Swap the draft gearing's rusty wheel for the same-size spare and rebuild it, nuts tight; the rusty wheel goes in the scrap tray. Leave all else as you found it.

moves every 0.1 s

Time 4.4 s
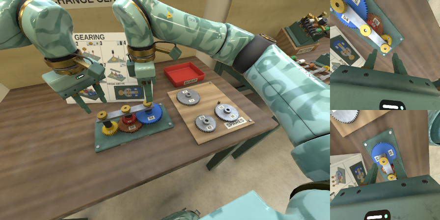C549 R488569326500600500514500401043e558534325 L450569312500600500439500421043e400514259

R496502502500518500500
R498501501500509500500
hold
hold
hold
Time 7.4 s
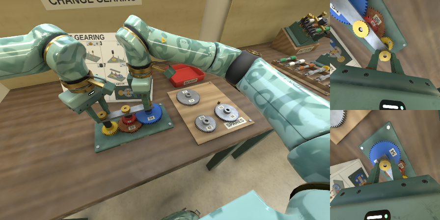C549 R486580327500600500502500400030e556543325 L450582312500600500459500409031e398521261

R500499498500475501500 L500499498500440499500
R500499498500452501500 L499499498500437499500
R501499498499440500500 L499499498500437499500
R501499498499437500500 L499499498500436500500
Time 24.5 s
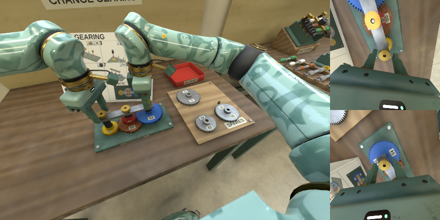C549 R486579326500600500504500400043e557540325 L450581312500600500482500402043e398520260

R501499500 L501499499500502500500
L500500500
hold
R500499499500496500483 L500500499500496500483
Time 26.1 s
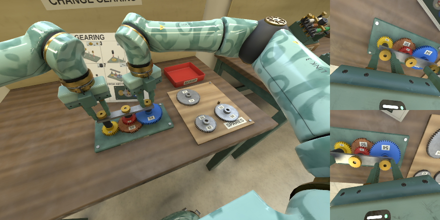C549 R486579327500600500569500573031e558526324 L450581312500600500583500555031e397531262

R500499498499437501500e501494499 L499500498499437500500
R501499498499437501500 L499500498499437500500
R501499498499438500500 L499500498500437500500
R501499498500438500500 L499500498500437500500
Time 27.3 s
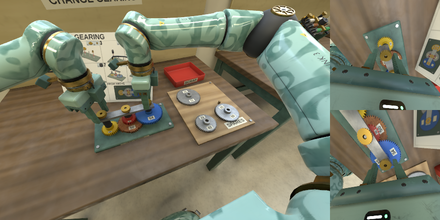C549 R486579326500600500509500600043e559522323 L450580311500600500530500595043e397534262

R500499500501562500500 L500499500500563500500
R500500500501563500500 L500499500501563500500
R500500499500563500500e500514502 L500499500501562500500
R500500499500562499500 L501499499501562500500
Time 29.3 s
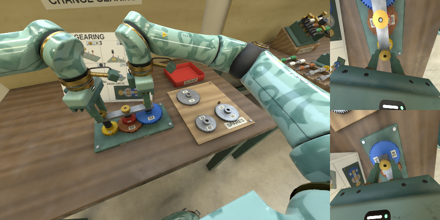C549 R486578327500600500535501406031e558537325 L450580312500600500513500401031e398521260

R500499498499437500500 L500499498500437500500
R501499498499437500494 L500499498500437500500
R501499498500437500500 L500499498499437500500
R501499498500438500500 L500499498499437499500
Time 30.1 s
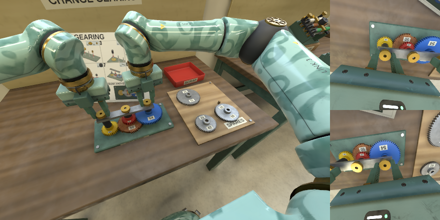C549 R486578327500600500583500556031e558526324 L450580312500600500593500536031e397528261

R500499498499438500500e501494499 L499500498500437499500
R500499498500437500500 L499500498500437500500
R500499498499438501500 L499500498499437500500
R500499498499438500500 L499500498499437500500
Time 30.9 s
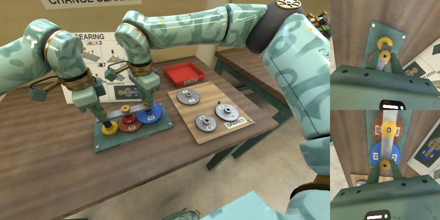C549 R486578326500600500429500571039e558519322 L450580312500600500447500585033e398539263

R500499499500533500500 L500500498500533500500
R501499500501558500500 L500499500500558500500e499490498
R501500500501563500500 L501499500500563500500
R500499500500563500500 L500499499500563500500
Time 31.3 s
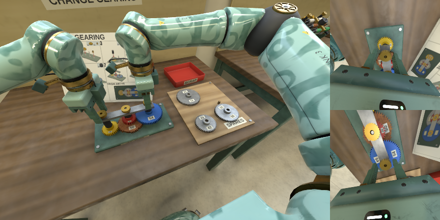C549 R486579327500600500486500599043e559521323 L450581312500600500509500600043e397536262

R500500499500562500500 L500499499500562500500
R500500500500562499500e500514503 L500499500500562500500
R500499499500563499500 L500499500501563500500
R500499499501563500500 L500499500501563500500
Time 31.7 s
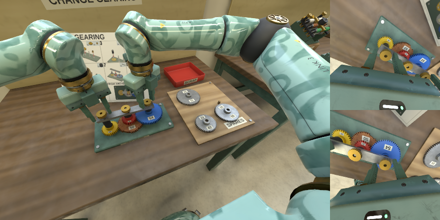C549 R486578327500600499569500572043e558526324 L450580312500600500583500555043e397530262

R500499499501562500500 L500498499501562500500
R501500499501562500500 L501499499500562500500
R501500499500562499500 L501500500500562500500
R500500500500563499500 L501499500501562500500
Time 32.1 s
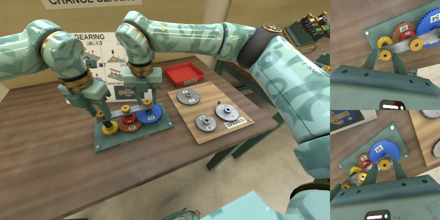C549 R486578326500600500600500491043e559530325 L450580312500600500595500469043e397525261

R499499499500562500500 L500499499501562500500
R500499499501562500500 L500499499501563501500
R500500499501562499500 L500499499500563501500
R500500500500563499500 L500499499500562500500
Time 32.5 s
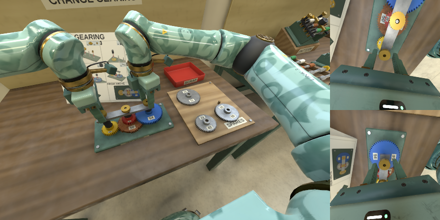C549 R486578327500600500555500416043e558535325 L450580311500600500534500406043e398521260

R500499500500558500500 L500499500500558500500
R501500499500537500500 L500499500500537500500
L501499500500515500500
R500499499500502500500
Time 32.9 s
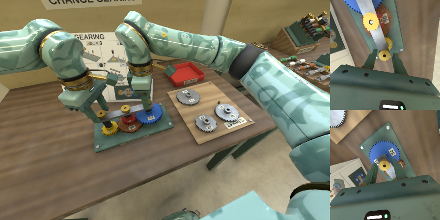C549 R486578327500600500502500400043e557539325 L450580312500600500479500402043e398519260

L500500499
R500499500500496500483 L500500499500495500483
R501500500500475500500 L500499499500474500500
R501499499500452500500 L500499498499452500500
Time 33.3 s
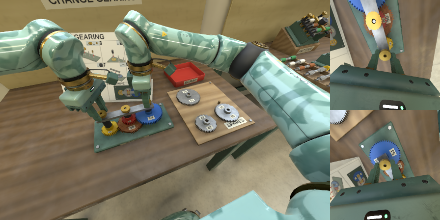C549 R486578327500600500516500401031e557537325 L450580312500600500493500400031e398519260

R501499498500440500500 L500498498500440500500
R501498498500438500500e502489499 L500498498500437500494
R500498498500437500500 L500498498500437499500e498511501
R500498498500436500500 L500498498500437499500
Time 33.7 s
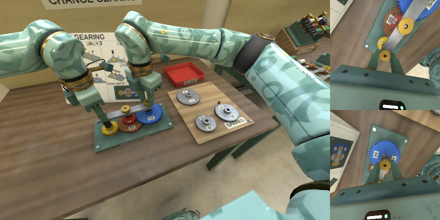C549 R486579327500600500586500449031e558533325 L450581312500600500573500431031e398523261

R500498498499437500500 L500498498499438499500
R501497498499438500500 L500497498499438500500
R501497498500437501500 L500497499500437500500
R500497498500437501500 L500498499500437500500
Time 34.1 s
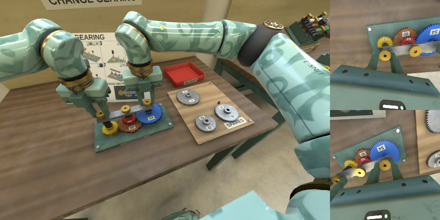C549 R486579327500600500593500535031e559528324 L450580312500600500599500514031e397527261

R500497498500437500500 L500499499500437500500
R500497498499438500500 L500499499500438500500
R500497499499438500500 L500499498500438500500e500515502
R500498499500437500500 L499499499500437500500
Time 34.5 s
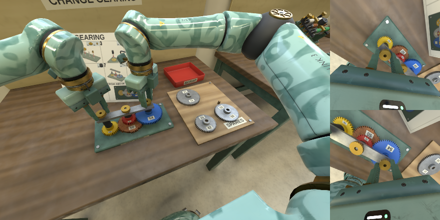C549 R486578327500600500530500595030e558523323 L450580312500600500551500586031e397532262

R500498499500437501500 L499499498499437499500
R500498499499438501500 L499499498499438499500
R500498499499438500500 L499499498499438500500
R500498499500438500500 L500499498499442501500
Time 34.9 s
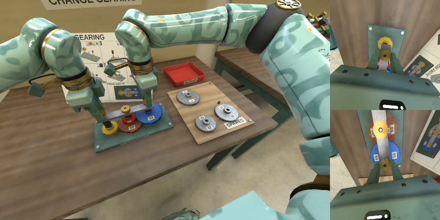C549 R486578327500600500444500583030e558519322 L450579312501600500463500593031e397538262

R500498499500438501500 L500499499500463500500
R500498499500442501500 L500499499500485500500
R500499499500463500500
R500499499500485500500
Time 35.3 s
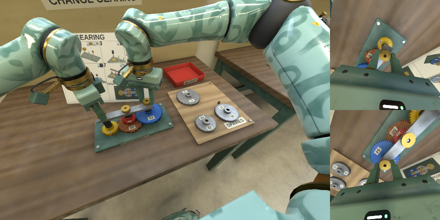C549 R486577327500600500402500521030e558516322 L450579312500600500434500576030e398540263

hold
hold
R501490498 L499489499
R501482493 L495481500
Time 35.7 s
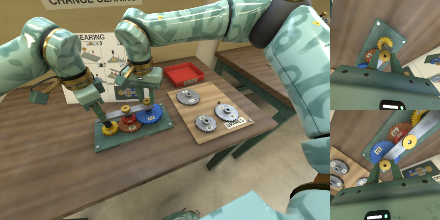C549 R486576327500600500402500518030e558516321 L450578312500600500435500576030e398539263

R503482479 L480481504
R504489464 L464489508
R505494453e503500500 L453495512
R505497447e499500500 L448498513
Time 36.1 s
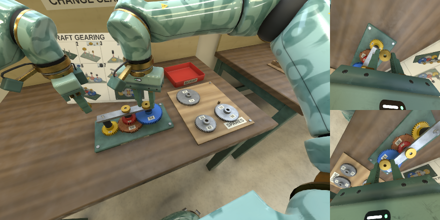C549 R488571314499600501402499519030e560513321 L437573315501600500435501576030e394534259

R506499445e496500500 L447499513
R506502446 L447501512
R506512450 L451511511
R505525459 L458523510
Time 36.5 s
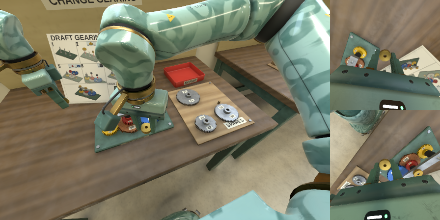C549 R490573292500600501402500519030e557514321 L415575321501600500435501576030e389533254

R503539475 L474538507
R502548489 L489548503
R501548496 L498550500
R501543499 L500545499
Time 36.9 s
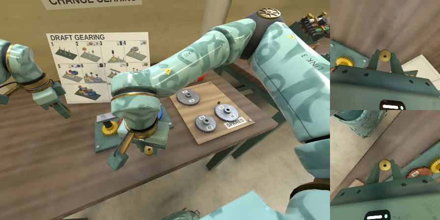C549 R491592286500600500402500519030e552524323 L408593322500600500435501576030e388543252

R501533499 L501535499
R500524499 L501526499
R500516499 L501517500
R501511499 L500511499
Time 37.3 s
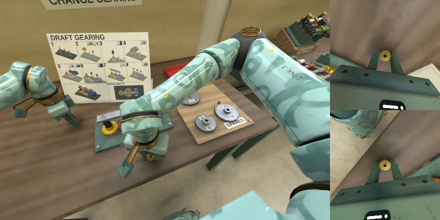C549 R491603286500600500402500519030e551531324 L408605322501600500435500576030e389550252

R500506500 L501505499
R500502500 L500504499
hold
hold
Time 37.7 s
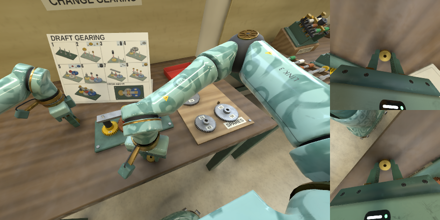C549 R491604286500600500402500519030e550532324 L408606323500600501435500576031e388551252

hold
R500501500500500500513 L500504499499500500513
hold
hold
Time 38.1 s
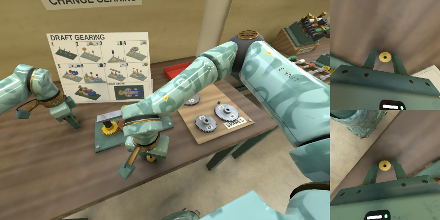C549 R491605286500600500402500519043e550532324 L408607323500600500435500576043e389551252

hold
R500498500500502500500 L500499499500502500500
R500491500500510500500 L500493500500511500500
R500481500500521499500 L500485500500523500500
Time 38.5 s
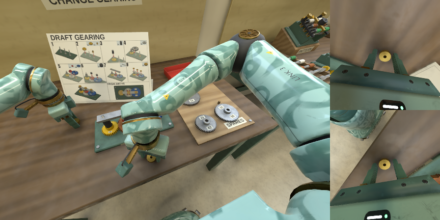C549 R491602286500600500404500528043e551532324 L408605323500600500443500582043e389550252

R500468500501534499500 L501476499500537500500
R500459500501545500500 L501469499500548500500
R500456500500552500500 L501465500500555500500
R499458502500555500500 L501464500500558500500
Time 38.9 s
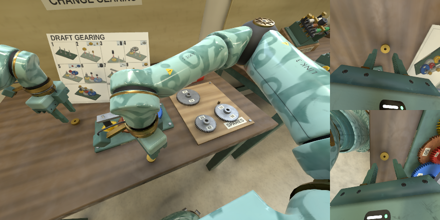C549 R491586286500600500442500581043e553527324 L408592323500600500510500599043e388541253

R496465505500555500500 L500467498500559500500
R493473508500556500500 L500470496500559500500
R492482512500556499500 L501476494500559500500
R490488515500555499500e496506501 L501481492500558500500
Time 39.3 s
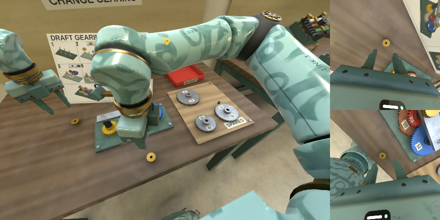C549 R488576290500600500518500598043e553524323 L409581321500600500581500558043e387530251

R489492516500555500500 L501485489500558500500
R488495517501556500500 L501488487500559500500
R487498518501555499500 L502491486500559500500
R486499519501555499500 L502494485500558500500
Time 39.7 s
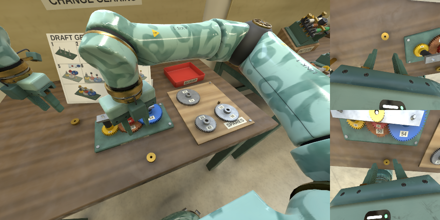C549 R483574298500600500584500555043e550527324 L409577315500600500597500477043e385524247

R486500520501555500500 L502496485500557500500
R487500519501555500500 L502497484500555500500
R487500519501555500500 L502498485500549500500
R487499519501555500500 L501499487500540500500
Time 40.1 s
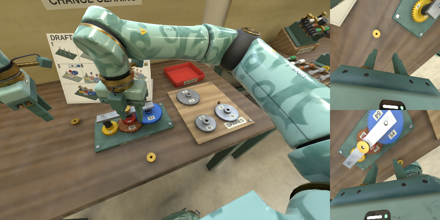C549 R477574306500600500598500478043e547531323 L410576309500600500556500417043e383521242

R487500520500556500500e489513499 L501499491500528500500
R487500519500556500500e488514498 L501499495500517500500
R487500519501554500500 L501499498500509500500
R487500517501551500500 L500499499
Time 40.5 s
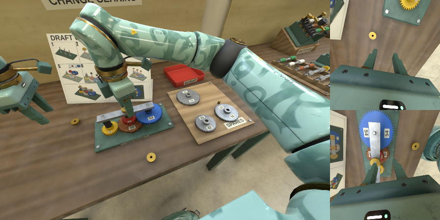C549 R471574314500600500553500415043e542535323 L410576308500600500535500406043e382521240

R489500515501545500500
R491500513501536500500
R495500509501525500500
R497499505500516500500e497497499 L501499499
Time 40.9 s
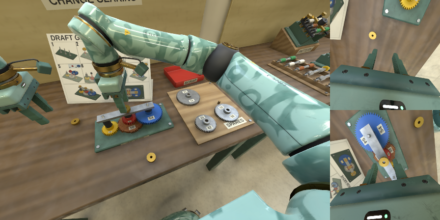C549 R468574319500600500508500400043e538538321 L410576308500600500536500407043e382521240

R498499502e499495500
R499499500500502500500
hold
hold
hold
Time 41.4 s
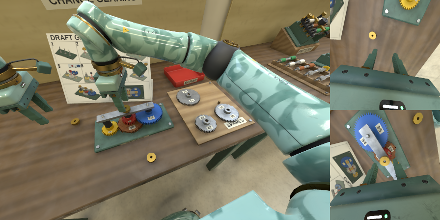C549 R467574319500600500504500400043e538536321 L410576307500600500536500407043e382521240

hold
hold
R501508499
R501515499501499500500
R500516500
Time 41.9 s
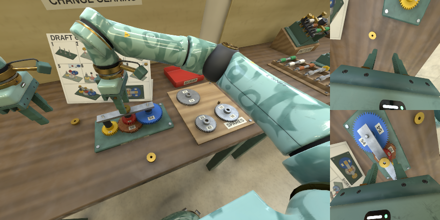C549 R467577319500600500505500400043e538538321 L410576307500600500536500407043e382521240

R500511499
R500505499
R501502499500500500471
hold
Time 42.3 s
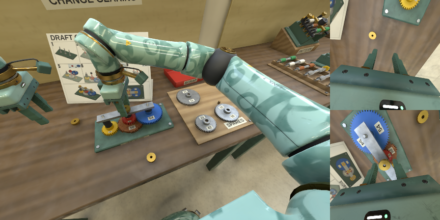C549 R467580319500600500505500400035e538540321 L410576307500600500536500407043e382521240

hold
hold
R500499498499496500500
R500499499499475500500
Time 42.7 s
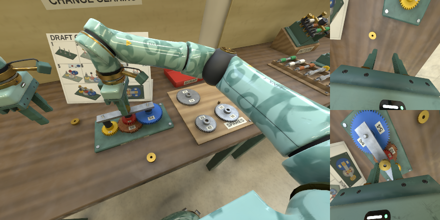C549 R467580320500600500507500400030e538540321 L410576307500600500536500407043e382521240

R500499499500452500500
R500499499500440500500
R500499499499438500500
R500499499499437500500
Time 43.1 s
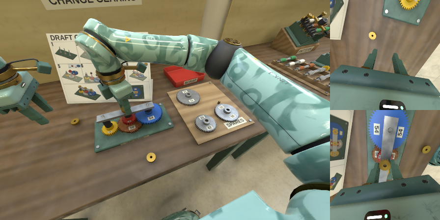C549 R467580320500600500575500434030e539535322 L410576307500600500536500407043e382521240

R500499499500437500500
R500499499500438500500
R500499499500438500500
R500499499499438500500e501492499
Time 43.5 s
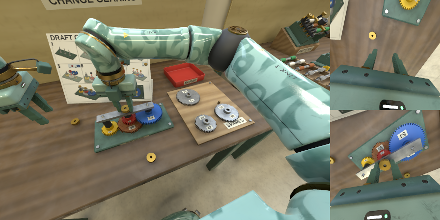C549 R467580319500600500599500517030e540529321 L410576307500600500536500407043e382521240

R500499499499437500500
R500499499499437501500
R500499499500437501500
R500499499500438501500
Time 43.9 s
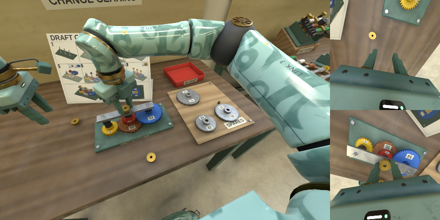C549 R467580320500600500548500588030e540525321 L410576307500600500536500407043e382521240

R499499499500438501500
R499499499499438500500
R499499499499437500500
R499499499499437500500
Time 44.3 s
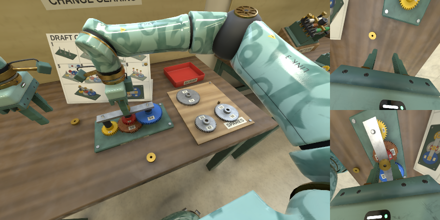C549 R467580320500600501461500592030e540521320 L410576307500600500536500407043e382521240

R500499499499437501500
R500499499499438501500e500498500
R500499498499438500500
R500499498500438500500
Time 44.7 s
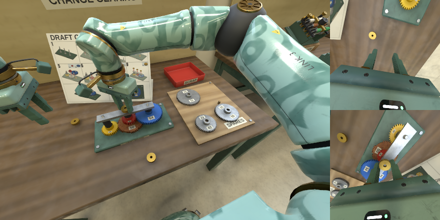C549 R468580319500600500403500526030e540519319 L410576307500600500536500407043e382521239

R500499498500438500500
R500499498500437500500
R500499498500441500500
R500499498500462500500
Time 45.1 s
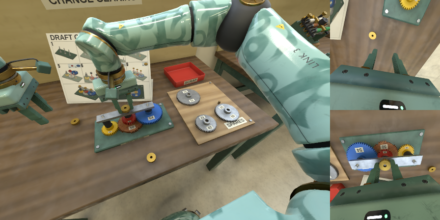C549 R467580319500600501419500442030e540516318 L410576307500600500536500407043e382521239

hold
hold
hold
hold
R500499499499504500513
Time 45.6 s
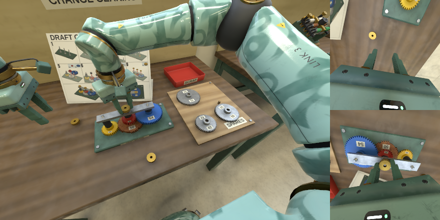C549 R467580319500600501426500432030e540516318 L410576307500600500536500407043e382521240

R500499499499525500500
R500499499500548500500
R501499499500560500500
R501499499500562500500
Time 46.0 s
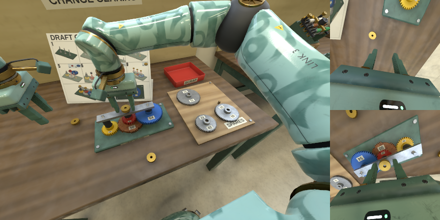C549 R467580319500600500400500493043e540517319 L410576307500600500536500407043e382521240

R501500500501563500500e501509503
R500500500501562500500
R500500500500562500500
R500499499500563500500
